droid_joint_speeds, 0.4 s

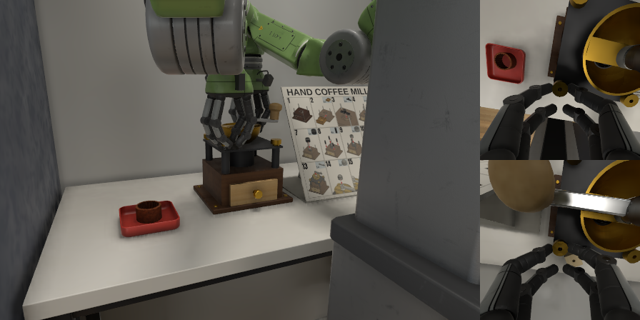R joints -15 14 24 75 119 149 36, 533 -75 160, 0 0 -100, -15 99 0, 19, tips 18 -17 147, 18 18 147, -18 11 145, -18 -11 145. L joints -27 -34 68 77 124 143 -111, 375 47 161, 0 0 -100, 15 -99 0, 20, tips 19 17 147, 18 -18 147, -18 -12 146, -18 12 146. Torso joints 832. Base. Camera -238 289 287, 89 -39 -25, -40 -92 0

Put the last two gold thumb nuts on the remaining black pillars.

[0.03, 0.04, -0.15, 0.11, -0.02, 0.03, 0.79, 0.97, 0.000, -0.003, 0.001, 0.000, 0.007, -0.001, 0.000, 0.009, 0.000, 0.000, -0.009, 0.000, 0.04, -0.09, 0.12, -0.11, 0.11, -0.14, -0.75, 0.96, 0.000, 0.003, 0.001, 0.000, -0.001, -0.001, 0.000, 0.000, 0.000, 0.000, 0.000, 0.003, 0.000, 0.000, 0.000, 0.000]
